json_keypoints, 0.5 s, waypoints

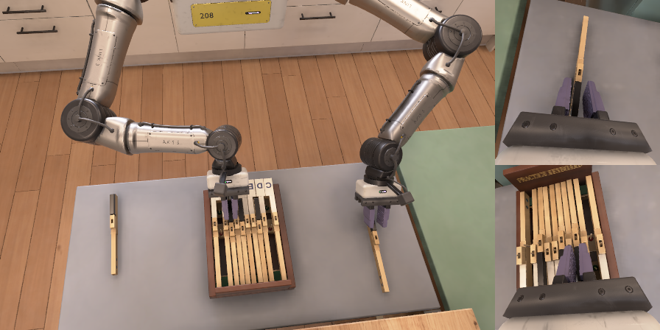R 577 -54 76, 73 -1 -69, -1 -100 0, 10. L 628 310 43, 74 -5 -68, -6 -100 0, 23. Camera 867 -72 871, -46 8 -88, 12 99 3
{"right": {"points": [489.8, -53.3, 158.3, 577.3, -39.4, 76.0, 576.9, -69.1, 75.9]}, "left": {"points": [540.2, 315.2, 123.7, 627.1, 288.3, 42.6, 629.7, 330.9, 42.4]}}

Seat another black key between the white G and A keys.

{"right": {"points": [489.4, -53.2, 156.1, 577.3, -31.9, 74.1, 576.8, -76.6, 74.1]}, "left": {"points": [540.1, 314.4, 122.4, 627.8, 298.7, 41.3, 629.0, 318.6, 41.2]}}
